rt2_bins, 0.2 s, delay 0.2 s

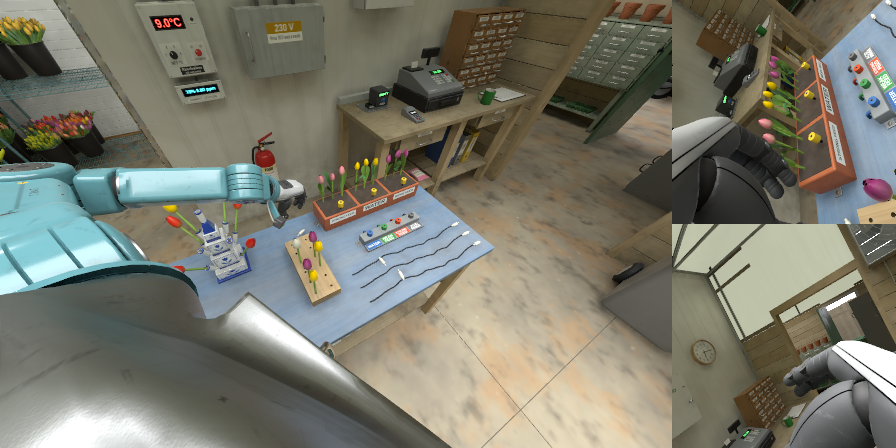R 435 -153 855, 57 79 -22, 81 -51 27, 96, tips 15 -12 123, 21 106 124, 4 106 125. L 391 408 318, 10 22 -97, -100 4 -9, 35, tips 15 -22 125, 21 -72 125, 4 -72 125. Base. Head 34 49. Camera 83 44 777, 55 37 -75, 56 -83 0

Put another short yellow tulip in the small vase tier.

0 128 128 128 128 128 128 0 128 128 128 128 128 128 128 128 128 119 114 118 131 130 99 161 128 128 128 128 128 128 128 128 128 128 128 128 128 128
